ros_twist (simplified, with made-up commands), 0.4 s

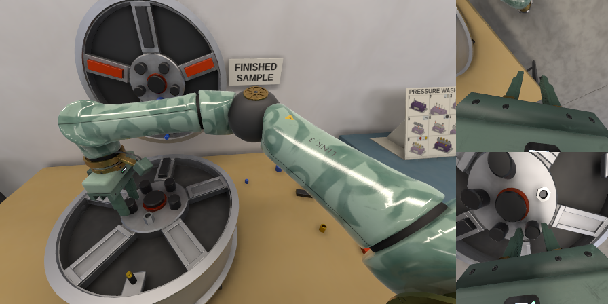R 556 12 186, 0 0 -100, -83 55 0, 38. L 385 423 269, -1 0 -100, -28 96 0, 35. Base. Head -32 34. Camera 186 -46 529, 71 -44 -56, -52 -85 0

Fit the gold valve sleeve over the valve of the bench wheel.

right_twist: {linear: {x: -0.004, y: -0.004, z: 0.046}, angular: {x: 0.00, y: 0.00, z: 0.00}}
right_gripper: {position: 0.038}
left_twist: {linear: {x: 0.000, y: 0.000, z: 0.000}, angular: {x: 0.00, y: 0.00, z: 0.00}}
left_gripper: {position: 0.035}
cmd_vel: {linear: {x: 0.000, y: 0.000}, angular: {z: 0.000}}
head: {pan: 0.00, tilt: 0.00}
